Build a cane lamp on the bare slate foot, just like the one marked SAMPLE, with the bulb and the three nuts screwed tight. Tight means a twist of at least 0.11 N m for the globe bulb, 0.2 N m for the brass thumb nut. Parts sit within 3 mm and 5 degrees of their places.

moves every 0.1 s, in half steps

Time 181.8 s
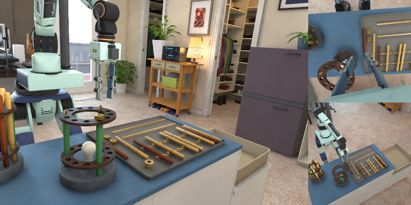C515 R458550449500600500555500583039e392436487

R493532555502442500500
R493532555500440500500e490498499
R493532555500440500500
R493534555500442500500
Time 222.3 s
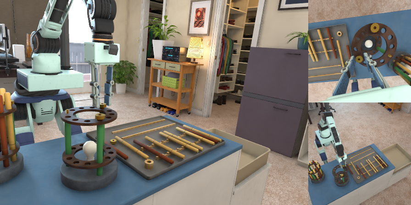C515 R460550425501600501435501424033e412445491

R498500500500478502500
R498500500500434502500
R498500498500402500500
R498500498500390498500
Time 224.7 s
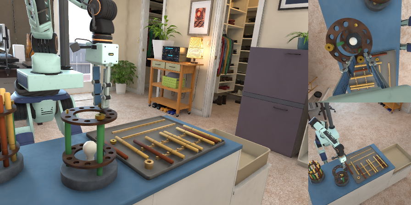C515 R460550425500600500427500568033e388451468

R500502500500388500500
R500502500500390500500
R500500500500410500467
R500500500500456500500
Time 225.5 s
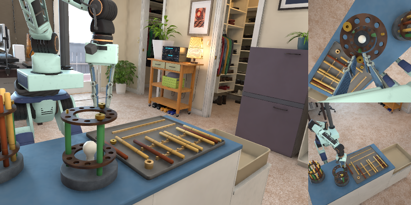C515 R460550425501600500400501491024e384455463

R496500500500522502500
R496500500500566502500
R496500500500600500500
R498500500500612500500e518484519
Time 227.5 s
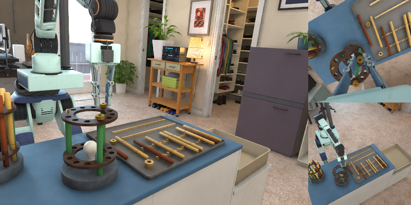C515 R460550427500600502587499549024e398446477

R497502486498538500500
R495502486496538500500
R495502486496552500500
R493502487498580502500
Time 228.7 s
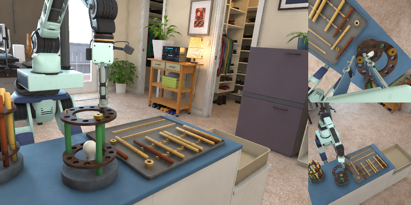C515 R461550426502600502514501401024e408444486

R488502495498612504500
R490502495498612504500
R492500495500592502500
R492500497500546502500
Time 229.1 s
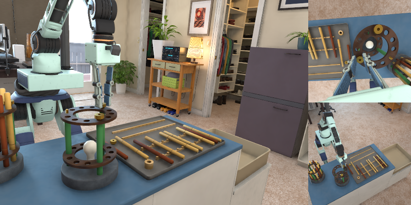C515 R461551426501600501437502423024e412445490

R492498497498512502500
hold
hold
R498500500500500500500
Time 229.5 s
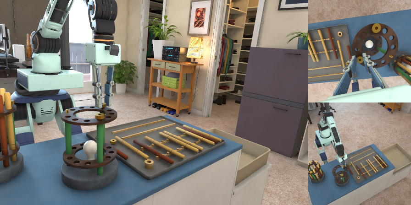C515 R461551426501600500435501424024e413445491

hold
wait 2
R500500500500500500500
hold
hold
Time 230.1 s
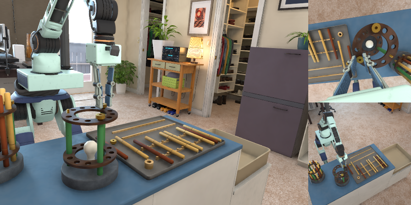C515 R461551426501600500434501424024e413445491

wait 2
R496498498500498500510
R492496495500498502509
R490496495500498502500
hold
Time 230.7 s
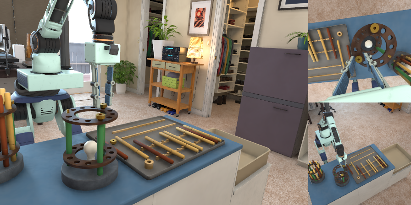C515 R460550426501600500435501424034e413445491

R498500498500478500500
R498500498500434500500
R496500498498402502500
R496500496498390502500
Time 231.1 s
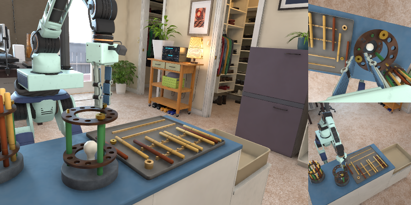C515 R461550426501600501472501404034e411444489

R496500496500386500500
R496500494500386500500
R498500496498388500500
R500500496498386500500
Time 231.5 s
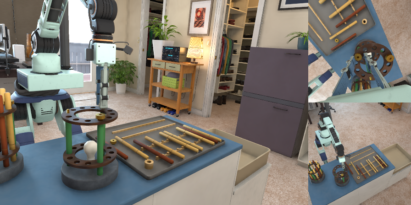C515 R460550426500600501554500416034e407444485

R500500498500388500500e474502476
R500502500500390500500
R500500500500388500500
R500500502500386500500
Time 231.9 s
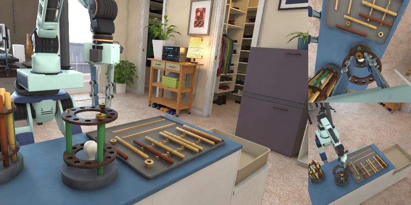C515 R460550425500600500597500475033e402445481

R500500500500390500500
R500502500500390500500
R498502500500388502500
R496502500500390502500
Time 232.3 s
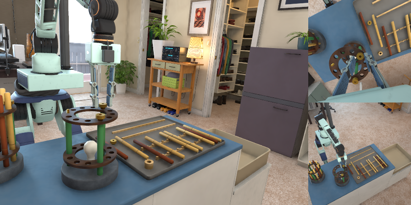C515 R461550426500600500576500565034e398446477

R496502498500390500500e476510474
R494502497500388500500
R494500497500390502500
R494500495500390502500
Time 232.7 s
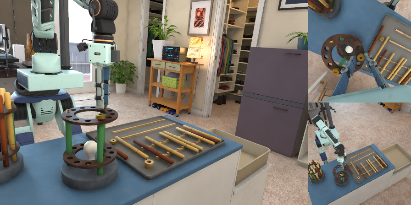C515 R461550426500600501503499600034e393448472

R496502494500390500500
R497502494498390500500
R500502496498388500500e478516476
R500502498500388500500
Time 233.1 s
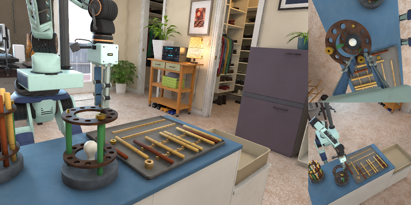C515 R460550425500600500427500568033e388451467

R498500500500388500500
R500500502500390500500
R500500502500412500467
R500502500500454500500
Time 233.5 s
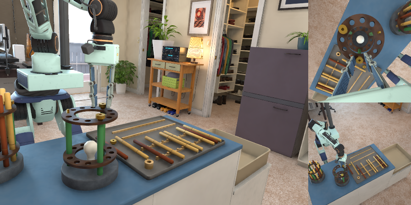C515 R460550425500600500400500503033e385454463

hold
hold
hold
hold
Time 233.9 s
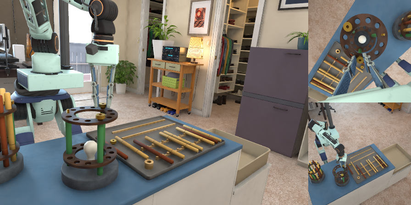C515 R461550426501600500400501491025e385454463

R494500499500522502500
R494500499500566502500
R494500499500602502500e513486517
R496500498500614502500
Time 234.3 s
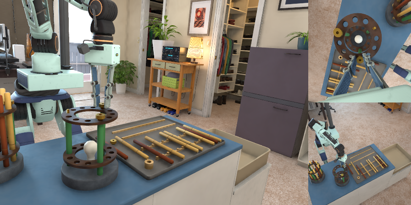C515 R460551426501600500405501533024e386452465

R500500496500614502500
R502498496500612500500
R503498494498614500500
R503498494498616500500
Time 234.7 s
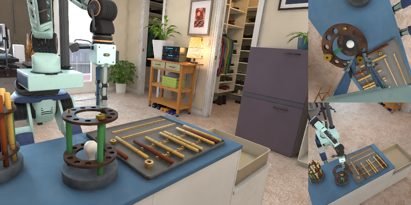C515 R460551426500600502462499593024e391449470

R503498492498600500500
R501498490498570500500
R501500490496548500500
R501500488496542500500
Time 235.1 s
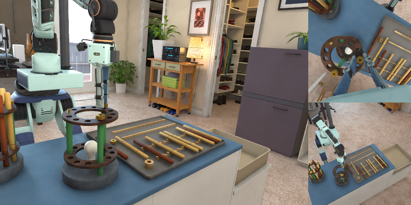C515 R460550427500600502517498599024e394447473

R501500488496540500500
R501500488496540500500
R501500488496538500500e502498504
R501500486496538500500
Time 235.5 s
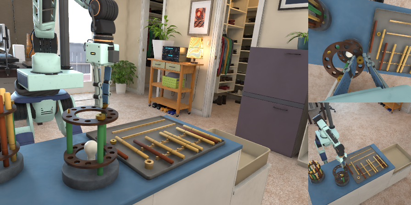C515 R460550427500600502544498590024e395447474

R499500486496540500500
R499502486496540500500
R499502486494540501500
R499502486494540501500
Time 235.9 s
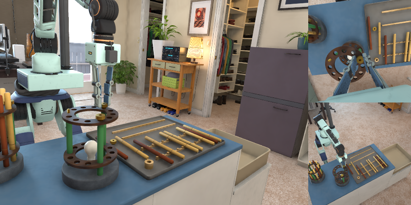C515 R460550427500600503567498574024e397446476

R497502486496554500500
R497502486496584500500
R495502486496604500500
R493502485496612502500
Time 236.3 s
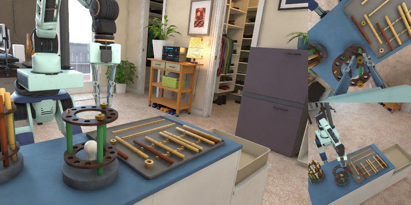C515 R461550427501600502596499527024e400445479

R493502485498600502500
R493504485496572502500
R491504485496550502500
R491504485496542502500
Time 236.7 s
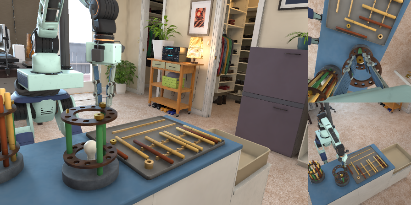C515 R461550427501600502596500472024e403444482

R491504485496540502500
R491504485496538502500
R491504485498554502500
R491504485498584502500
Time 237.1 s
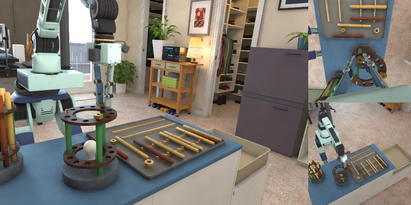C515 R461550427501600502585500448024e404444483

R491504487498606502500e515500513
R491504489498614504500e517500515
R489504489498616504500e520500518
R498500500500490500500
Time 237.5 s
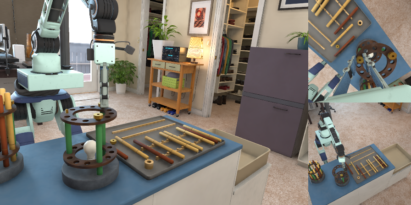C515 R462550426501600502516502401025e408444486

hold
hold
hold
hold
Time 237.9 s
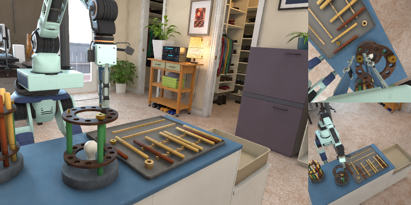C515 R461551427502600503540502408024e407444485

R499492492498518500500
R499492492498532500500
R497492494500524502500
R497492494500512502500
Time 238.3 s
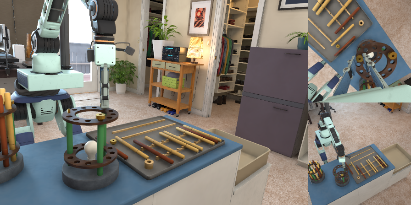C515 R462551427502600503528502404024e408445486

hold
hold
R498500500500500500500
hold
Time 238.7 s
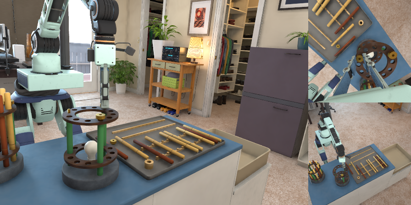C515 R462551427501600503527502404024e408445486

hold
hold
R500500500500500500500
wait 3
R500500500500500500511
hold
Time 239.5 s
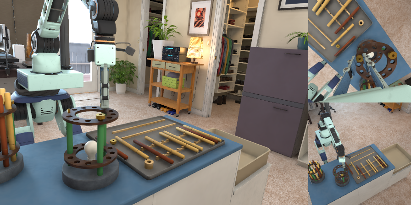C515 R462551427501600503527502404024e408445486

hold
hold
hold
hold
R500476498500504500500
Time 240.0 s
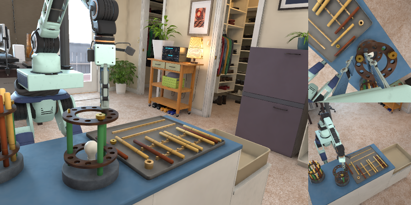C515 R462551427501600503527502404035e408445486

R498452498498504500504
R499428514498494500500
R501426534500482500500
R501476564500468500500
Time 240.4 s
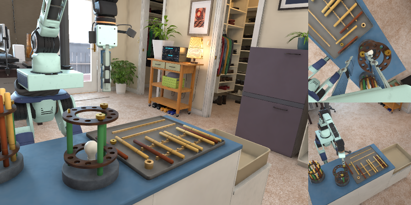C515 R462537430502600502532501405039e405439491

R501540586498456500500
R504574594498450502500
R506582592498452502500
R505590586500454500500
